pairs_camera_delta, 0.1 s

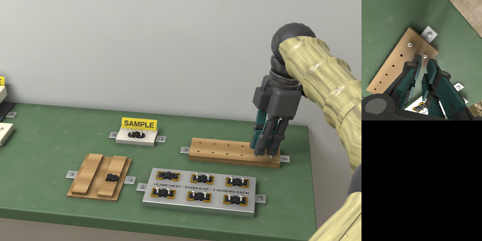R 181 51 1184, -17 86 49, 25 52 -82, 13. Camera 1533, 0 -84 -54

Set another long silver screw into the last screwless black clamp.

position x=-1 y=+3 z=+3 rotation rx=+0.0 ry=+0.1 rz=+0.0
